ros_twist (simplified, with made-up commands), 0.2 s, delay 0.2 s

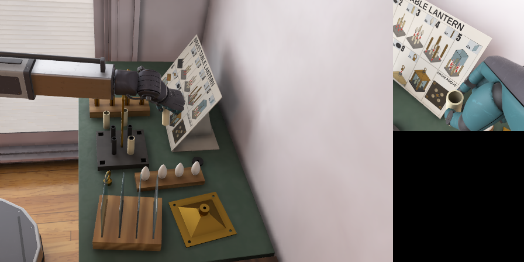R 790 -142 1025, -3 34 -94, 100 4 -1, 4, tips 16 30 122, 16 64 123, 7 33 70, -8 29 64, -17 31 57. Base. Camera 348 -1104 1906, 38 63 -67, 91 -39 15

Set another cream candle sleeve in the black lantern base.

twist: {linear: {x: -0.124, y: 0.113, z: -0.032}, angular: {x: 0.20, y: 0.12, z: 0.82}}
gripper: {position: 0.000}
thumb: {thumb_x: 0.000, thumb_y: 0.000, thumb_z: 0.000}
index: {index_x: 0.000, index_y: 0.000, index_z: 0.000}
middle: {middle_x: 0.000, middle_y: 0.000, middle_z: 0.000}
ring: {ring_x: 0.000, ring_y: 0.000, ring_z: 0.000}
little: {little_x: 0.000, little_y: 0.000, little_z: 0.000}
cmd_vel: {linear: {x: 0.000, y: 0.000}, angular: {z: 0.00}}
